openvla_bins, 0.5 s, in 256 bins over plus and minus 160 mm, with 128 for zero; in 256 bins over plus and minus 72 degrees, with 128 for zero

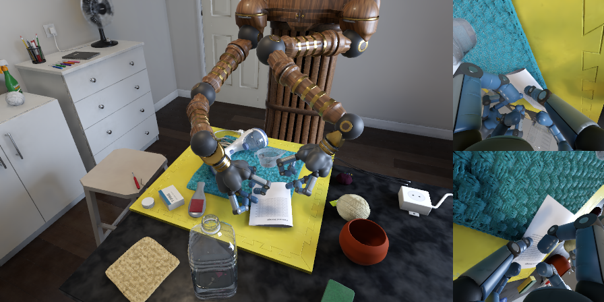R 98 169 956, 60 68 43, 73 -24 -64, 14, tips 0 1 178, 34 0 132, 0 34 132, -34 0 132. L 223 120 973, -55 69 46, 83 44 33, 15, tips 0 0 178, 34 0 132, 0 -34 132, -34 0 132. Camera 1468, -3 -82 -57

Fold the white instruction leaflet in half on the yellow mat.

128 128 128 128 128 128 20 128 127 129 128 128 128 128 128 128 128 128 128 124 157 113 128 128 128 19 128 128 128 128 128 128 128 128 128 128 128 128
